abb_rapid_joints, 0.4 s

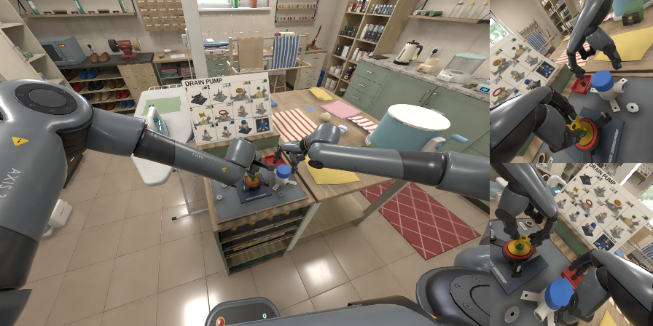R joints 56 82 -73 116 62 -37 35, 587 -233 127, 0 1 -100, 90 44 0, 76, tips 17 1 124, 28 93 125, 6 93 125, -13 40 67. L joints 102 33 -113 105 48 -43 97, 559 -93 123, 0 0 -100, -92 40 0, 18, tips 17 -28 123, 25 -63 124, 6 -63 124, -14 -43 57. Torso joints 703. Base. Head -6 46. Camera 131 -9 619, 70 -8 -71, -11 -99 0
T_ROB_R: MoveAbsJ [55.9,81.7,-72.7,116.1,61.7,-37.3,34.6], vmax, fine, tool0;
T_ROB_R: g_MoveTo 75.7;
T_ROB_R: Set_thumb [16.6,0.8,123.8];
T_ROB_R: Set_index [27.8,92.9,124.9];
T_ROB_R: Set_middle [5.6,93.1,124.7];
T_ROB_R: Set_ring [-13.1,40.4,66.8];
T_ROB_L: MoveAbsJ [102.1,33.2,-113.2,104.9,48.3,-43.2,96.5], vmax, fine, tool0;
T_ROB_L: g_MoveTo 18.0;
T_ROB_L: Set_thumb [16.6,-28.2,122.9];
T_ROB_L: Set_index [24.9,-62.8,124.4];
T_ROB_L: Set_middle [5.6,-62.6,124.3];
T_ROB_L: Set_ring [-13.6,-43.1,56.6];
Set_torso [702.8];
Set_base [0.0,0.0,0.0];
Set_head [-6.4,45.5];

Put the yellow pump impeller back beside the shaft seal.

T_ROB_R: MoveAbsJ [55.9,81.7,-72.7,116.1,61.7,-37.3,34.5], vmax, fine, tool0;
T_ROB_R: g_MoveTo 75.6;
T_ROB_R: Set_thumb [16.8,0.9,123.9];
T_ROB_R: Set_index [27.3,92.4,124.8];
T_ROB_R: Set_middle [5.6,93.5,124.7];
T_ROB_R: Set_ring [-13.3,40.0,66.1];
T_ROB_L: MoveAbsJ [101.1,32.7,-113.4,104.5,47.0,-43.3,97.1], vmax, fine, tool0;
T_ROB_L: g_MoveTo 3.1;
T_ROB_L: Set_thumb [17.8,-40.1,119.9];
T_ROB_L: Set_index [24.5,-57.4,122.9];
T_ROB_L: Set_middle [5.6,-57.8,122.4];
T_ROB_L: Set_ring [-13.5,-43.2,56.6];
Set_head [-6.5,45.5];
